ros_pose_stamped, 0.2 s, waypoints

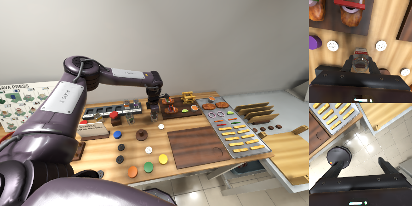R 362 -507 268, 0 0 -100, 0 -100 0, 110. L 555 189 61, 0 0 -100, -85 -53 0, 43. Base. Head 20 44. Camera 132 26 619, 67 25 -70, 34 -94 0
right_pose: {position: {x: 0.3619, y: -0.5069, z: 0.2684}, orientation: {x: -1.000, y: 0.000, z: 0.001, w: 0.001}}
right_gripper: {position: 0.1100}
left_pose: {position: {x: 0.5553, y: 0.1888, z: 0.0612}, orientation: {x: 0.875, y: -0.484, z: 0.001, w: 0.002}}
left_gripper: {position: 0.0434}
base: {forward: 0.0000, left: 0.0000, turn_left: 0.000}
head: {pan: 0.352, tilt: 0.775}

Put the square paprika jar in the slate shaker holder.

right_pose: {position: {x: 0.3620, y: -0.5074, z: 0.2681}, orientation: {x: -1.000, y: 0.000, z: 0.001, w: 0.001}}
left_pose: {position: {x: 0.5557, y: 0.1893, z: 0.0614}, orientation: {x: 0.875, y: -0.484, z: -0.002, w: -0.001}}
left_gripper: {position: 0.0384}
base: {forward: -0.0003, left: 0.0000, turn_left: 0.000}
